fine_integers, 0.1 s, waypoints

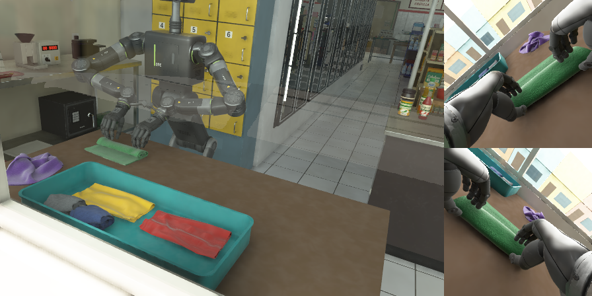R 429 -18 845, 29 9 -95, 94 15 30, 31, tips 15 24 124, 21 70 125, 4 70 125, -12 71 122, -28 73 109. L 434 133 846, 29 -8 -95, -94 14 -30, 31, tips 15 -24 124, 21 -70 125, 4 -70 125, -13 -71 122, -28 -72 109. Base. Camera 1587 1092 1463, -83 -40 -38, -46 88 9
42913,-1780,84506,19106,22459,3827,3092,1491,2404,12408,2100,6983,12524,408,7009,12526,-1217,7074,12200,-2792,7297,10933,43397,13257,84574,-19196,22380,-3795,3113,1503,-2401,12421,2131,-7022,12522,406,-7006,12528,-1257,-7061,12180,-2794,-7241,10936,0,0,0

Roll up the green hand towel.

43072,-1768,83816,19105,22443,3902,3105,1504,2374,12413,2098,7021,12549,407,6920,12430,-1220,7068,12203,-2786,7314,10933,43474,13291,83894,-19245,22431,-3756,3100,1523,-2410,12429,2129,-7028,12520,403,-7017,12528,-1260,-7054,12183,-2787,-7226,10935,30,12,2
